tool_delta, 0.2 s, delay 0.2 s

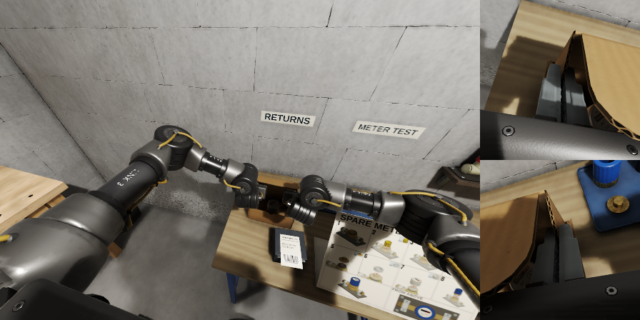R 246 557 451, 26 57 78, 95 1 -32, 2. L 72 558 503, 22 57 79, 96 -1 -26, 2. Base. Head 14 39. Camera 733, 0 63 78, 100 0 0

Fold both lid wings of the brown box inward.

R473501496501529500498 L473500496499529499498 B500500500
